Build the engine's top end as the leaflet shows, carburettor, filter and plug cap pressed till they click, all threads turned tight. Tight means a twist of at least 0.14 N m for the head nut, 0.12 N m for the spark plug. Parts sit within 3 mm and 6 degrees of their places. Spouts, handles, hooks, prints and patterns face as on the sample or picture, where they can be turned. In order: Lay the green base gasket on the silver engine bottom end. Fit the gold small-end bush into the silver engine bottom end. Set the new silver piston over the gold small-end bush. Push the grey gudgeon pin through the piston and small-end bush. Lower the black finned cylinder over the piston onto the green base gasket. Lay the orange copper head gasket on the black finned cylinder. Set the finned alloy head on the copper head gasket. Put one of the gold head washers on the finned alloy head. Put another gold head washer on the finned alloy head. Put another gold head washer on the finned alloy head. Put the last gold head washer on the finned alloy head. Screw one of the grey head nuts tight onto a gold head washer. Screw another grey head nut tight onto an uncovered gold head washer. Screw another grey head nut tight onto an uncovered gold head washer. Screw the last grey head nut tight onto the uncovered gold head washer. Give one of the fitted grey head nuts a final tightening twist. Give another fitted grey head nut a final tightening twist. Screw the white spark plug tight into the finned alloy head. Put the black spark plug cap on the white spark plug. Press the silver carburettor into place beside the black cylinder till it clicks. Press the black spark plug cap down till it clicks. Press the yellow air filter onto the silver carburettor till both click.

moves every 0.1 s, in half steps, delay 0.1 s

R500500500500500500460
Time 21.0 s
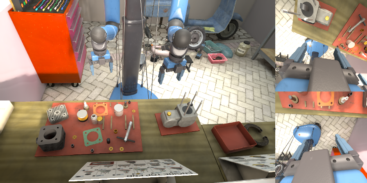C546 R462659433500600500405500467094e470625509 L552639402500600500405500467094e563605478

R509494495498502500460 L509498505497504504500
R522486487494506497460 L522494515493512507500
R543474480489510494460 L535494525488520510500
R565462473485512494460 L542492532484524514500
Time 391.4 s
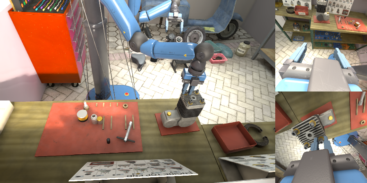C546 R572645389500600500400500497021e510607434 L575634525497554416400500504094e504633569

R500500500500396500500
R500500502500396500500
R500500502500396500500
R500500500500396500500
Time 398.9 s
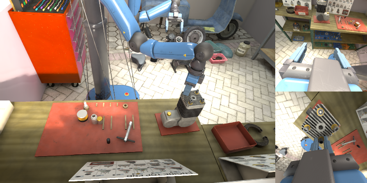C546 R573645389500600499467500406021e510607434 L575634525497554416400500504094e504633569

R500500500500396500500
R500500500500396502500
R500500500500394502500
R500498500500394500500
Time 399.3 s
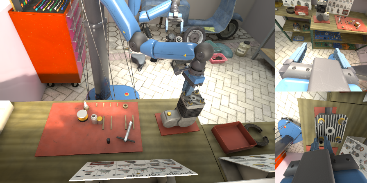C546 R573645389500600500545500411021e510607434 L575634525497554416400500504094e504633569

R498498500500396498500
R498500500500396500500
R500500502498396500500
R500498502500404500500
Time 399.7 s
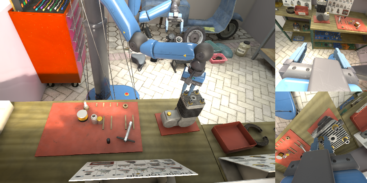C546 R572645389500600500596500471021e510607434 L575634525497554416400500504094e504633569

R500500500500440500500
hold
hold
R500498500500500500479
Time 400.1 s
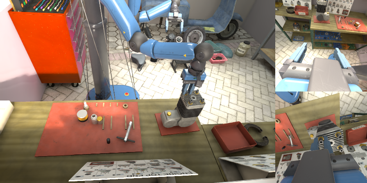C546 R573645389500600500600500507021e510607434 L575634525497554416400500504094e504633569

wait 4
R500500500
hold
hold
R500500500500544500500
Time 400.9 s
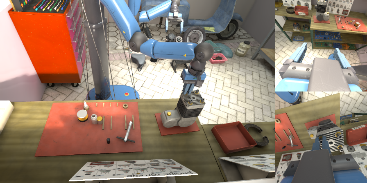C546 R572645389500600500600500507012e510607434 L575634525497554416400500504094e504633569

R500500500500590500500
R500500500500602500500
R500500500500602500500
R500500500500604500500
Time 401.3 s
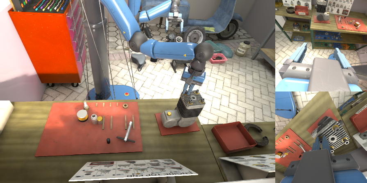C546 R572645389500600500589500455012e510607434 L575634525497554416400500504094e504633569

R500500500500604500500
R500500500500604500500
R500500500500604500500
R500500500500602500500
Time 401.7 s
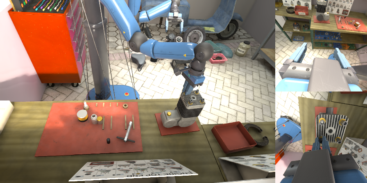C546 R572645389500600500530500405012e510607434 L575634525497554416400500504094e504633569

R500498500500602500500
R500498500500604500500
R500498500500604500500
R500498500500604500500
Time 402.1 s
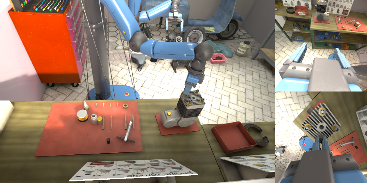C546 R572645389500600500453500412012e510607434 L575634525497554416400500504094e504633569

R500498500500604500500
R500498500500604500500
R500498500500604500500
R500498500500604500500
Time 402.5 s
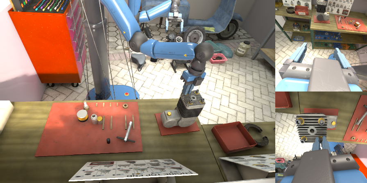C546 R572645389500600500404500472012e510607434 L575634525497554416400500504094e504633569

R500498500500604500500
R500498500500604500500
R500498500500602500500
R500498500500602500500
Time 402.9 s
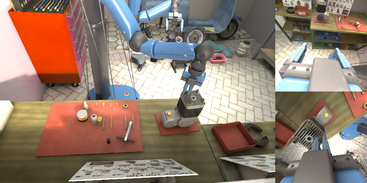C546 R572645389499600500413499550012e510606434 L575634525497554416400500504094e504633569

R500498500500604500500
R500498500500604500500
R500498500500604500500
R500498500500604500500
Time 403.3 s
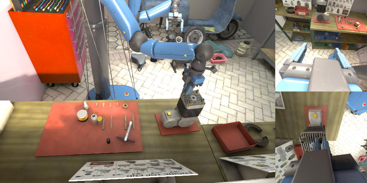C546 R573645389500600500475499597012e510606434 L575634525497554416400500504094e504633569

R500498500500598500500
R500498500500562500500
hold
hold
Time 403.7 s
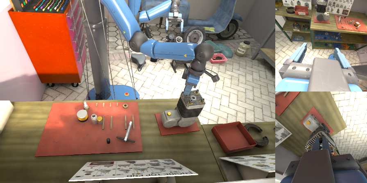C546 R573645389500600501538500593012e510606434 L575634525497554416400500504094e504633569

hold
R498498502500502500510
R498498502500502500508
hold
hold
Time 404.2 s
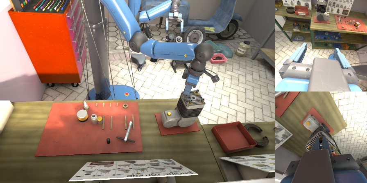C546 R573645389500600500539500592012e510607434 L575634525497554416400500504094e504633569

hold
R500498500
hold
hold
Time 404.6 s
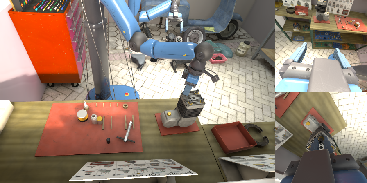C546 R572645389500600500540500592020e510606434 L575633525497554416400500504094e504633569

R502484500500498500500
R504472501500492500500
R510478503500468500500
R515492506500442500500
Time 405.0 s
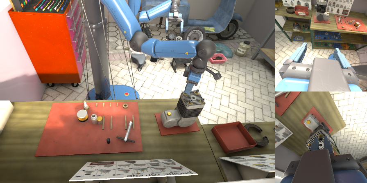C546 R573641389500600500534500594020e511605433 L575634525497554416400500504094e504633569

R521498505500432500500
R524498503500432500500
R524500503500430500500
R523500505500430500500
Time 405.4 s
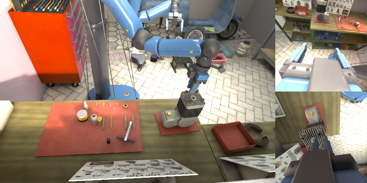C546 R578641390499600500483499599020e514603433 L575634525497554416400500504094e504633569

R521498505500432498500
R521498505500432498500
R523498505500430500500
R522500503500432500500
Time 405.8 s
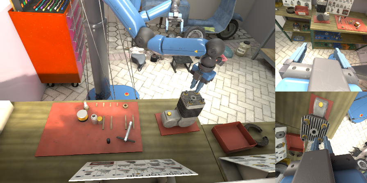C546 R583641391500600500435500576020e517599433 L575634525497554416400500504094e504633569

R518506503500442500500
R516512502500456500500
R508518503500476500500
R502518500
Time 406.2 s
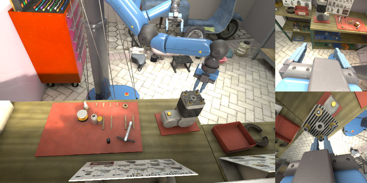C546 R587643392499600501411499545020e520596433 L575634525497554416400500504094e504633569

R498512500
R498504500500500498480
hold
hold
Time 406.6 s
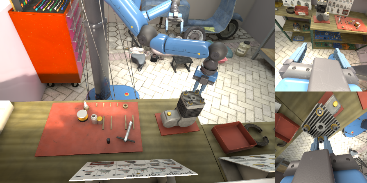C546 R587645392500600501410500543020e520597433 L575634525497554416400500504094e504633569

hold
R498500502500502502500
hold
R498500502500502500500
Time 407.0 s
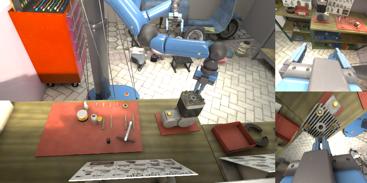C546 R587645392500600500410500544012e520597433 L575634525497554416400500504094e504633569

R498498502500520500500
R498498502500540500500
R498498502500550500500
R498498502500548500500
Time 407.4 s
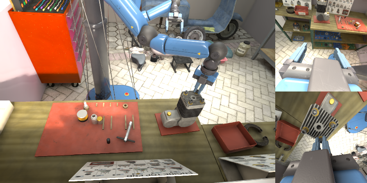C546 R587645392500600500421500561012e520597433 L576634525497554416400500504094e504633569

R498498502500530500500
hold
R498498502500506500500
hold
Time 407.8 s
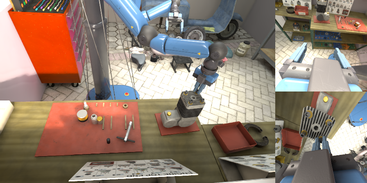C546 R587645392500600500432500573012e520597433 L576634525497554416400500504094e504633569

hold
R496498499500502500510
R496498499500502500508
hold
hold
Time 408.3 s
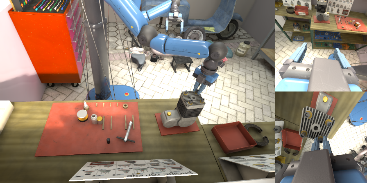C546 R587645392500600500433500574022e520597433 L576634525497554416400500504094e504633569

R500500500
hold
hold
hold
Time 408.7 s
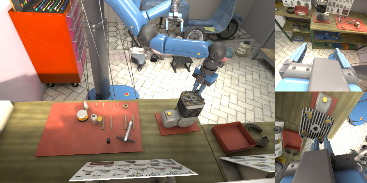C546 R587645392500600500433500574020e520597433 L575634525497554416400500504094e504633569

hold
hold
hold
R500484500
R501474496
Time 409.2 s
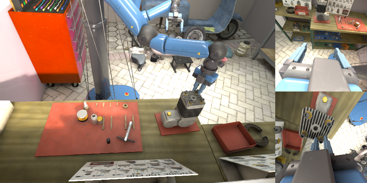C546 R587645392500600500433500574020e520597433 L575634525497554416400500504094e504633569

R504478474
R507490454500502500500
R510496445
R510500447500502500500
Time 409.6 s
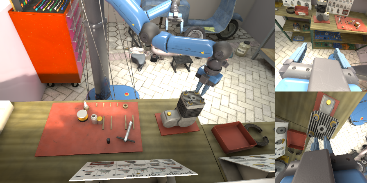C546 R588641385500600500434500575020e522592430 L575634525497554416400500504094e504633569

R508506459500502500500
R505514477500502500500
R501516490
R500516498
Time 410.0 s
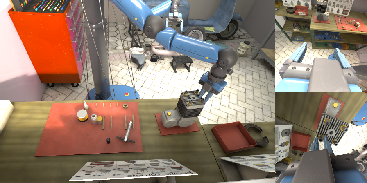C546 R590643377500600501435499576020e525581424 L575634525497554416400500504094e504633569

hold
R500502500
R498500500500500500480
hold
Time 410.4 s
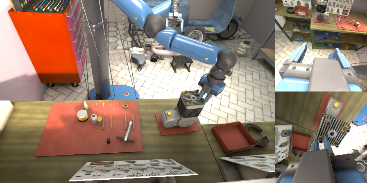C546 R590645377500600500435500576020e525580423 L575634525497554416400500504094e504633569

R500500500
hold
R500500502500504500500
R500500502500520500500
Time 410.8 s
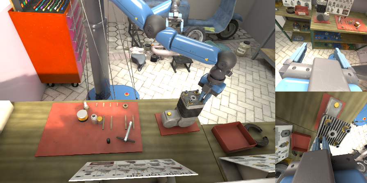C546 R590645377500600500435500576012e525580423 L575634525497554416400500504094e504633569

R500500502500540500500
R498500502500550500500
R498500502500548500500
R498500502500530500500
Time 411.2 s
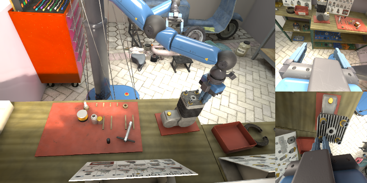C546 R590645377500600500459500591013e525580423 L575634525497554416400500504094e504633569

R498500502500512500500
hold
hold
R498500502502502500510
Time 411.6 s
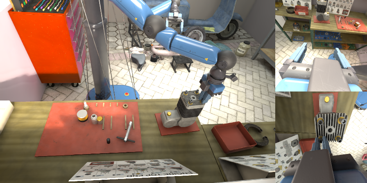C546 R590645377500600500468500595013e525581423 L575634525497554416400500504094e504633569

R498500502502502500507
hold
hold
hold
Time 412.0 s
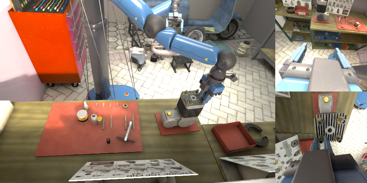C546 R590645377500600501468499595020e525580423 L575634525497554416400500504094e504633569

hold
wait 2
R496482499500498500500
R486466498500496500500
R458472494498488500500
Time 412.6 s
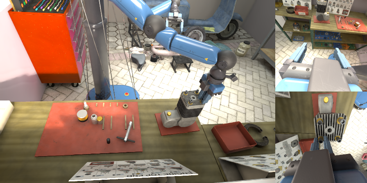C546 R590644377500600501468499595020e525581423 L575634525497554416400500504094e504633569

R430486494498480500500
R412494493498476498500
R400494494495472495515
R393500497491468495500
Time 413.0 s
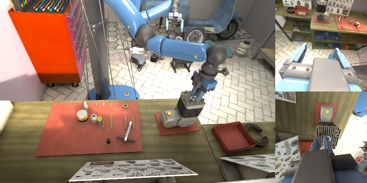C546 R576639375501600499456501590020e515596425 L575634525497554416400500504094e504633569

R391508498491466495500
R391514502490466497500
R392516505488464498500
R394518507488462498500
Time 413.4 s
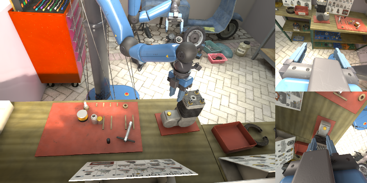C546 R553640375507599493435510576035e497614431 L575634525497554416400500504094e504633569

R393520511488462500500
R393522513489462504500
R395522515489460506500
R394522521491458509500
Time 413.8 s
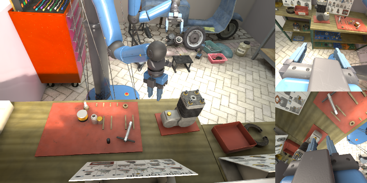C546 R529644377511598486416516552035e481625441 L575634525497554416400500504094e504633569

R395524525492458511500
R397524527494454513500
R397526529498452514500
R396528531500450516500
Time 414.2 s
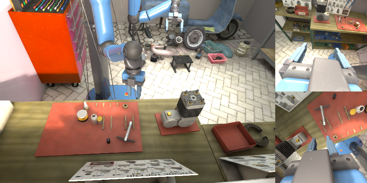C546 R506649382509598483403513520035e467630454 L575634525497554416400500504094e504633569

R398530534502446516500
R398532534504440517500
R400534534506436517500
R404534533508434515500
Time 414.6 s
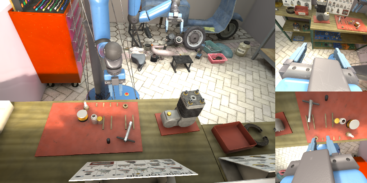C546 R483656389505599487402502479035e460632466 L575634525497554416400500504094e504633569

R407536531508430511500
R409538525511428510500
R413538518511430508500
R418536510509432505500
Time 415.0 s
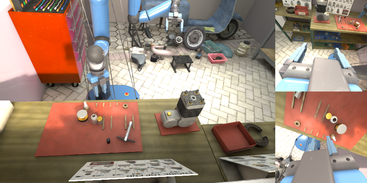C546 R462664396501600495427497432035e458633474 L575634525497554416400500504094e504633569

R425534503505436505500
R436528499504444503500
R446524496502454502500
R464522497500470502500
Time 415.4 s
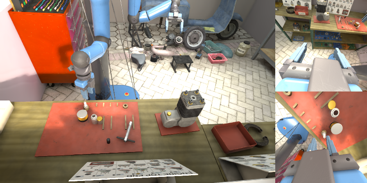C546 R446671398501600500467500406035e459633474 L575634525497554416400500504094e504633569

R484520500
R496514499
hold
hold
